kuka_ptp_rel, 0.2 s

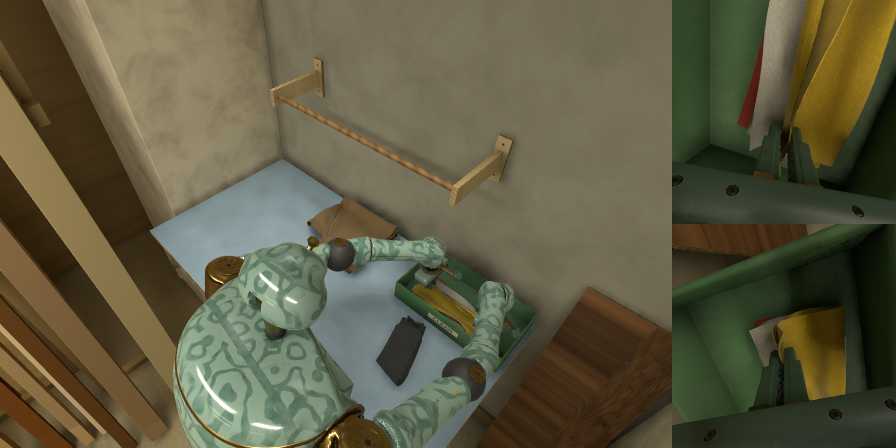R joints 76 6 -67 34 82 -87 -41, 673 -146 49, 22 0 -97, -97 -5 -22, 3. L joints 81 -3 -85 29 93 -82 -28, 660 76 49, 22 2 -98, -97 -6 -22, 9. Torso joints 351. Base. Camera -81 -388 1158, 42 57 -70, 79 -62 -2

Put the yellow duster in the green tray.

R: PTP_REL {A1 0.36, A2 -1.09, A3 0.14, A4 -2.66, A5 -0.77, A6 2.19, A7 -2.09}
R: GRIP(24.2)
L: PTP_REL {A1 0.12, A2 -1.64, A3 0.08, A4 -3.43, A5 -0.78, A6 1.62, A7 -2.12}
L: GRIP(24.5)
